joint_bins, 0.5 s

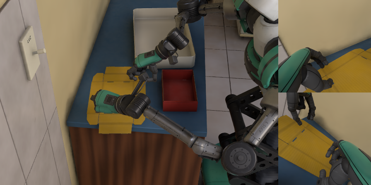R joints 81 36 -73 121 31 -92 77, 528 -39 57, 13 2 -99, 99 -3 13, 21, tips 16 21 106, 17 72 107, 7 44 74, -10 40 66, -22 39 60. L joints 57 39 -39 93 69 -46 18, 652 88 63, 10 -56 -82, -92 27 -29, 37, tips 15 -20 125, 23 -73 126, 6 -72 126, -10 -40 66, -21 -39 60. Torso joints 147. Base. Camera 554 1113 981, -1 -76 -65, -100 2 -1

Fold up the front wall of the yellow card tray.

128 128 125 130 125 128 126 54 128 127 129 128 129 130 128 128 129 128 128 129 128 128 129 173 83 107 65 148 94 63 53 128 120 128 128 134 128 128 134 128 128 128 128 128 128 128 128 128 128 128
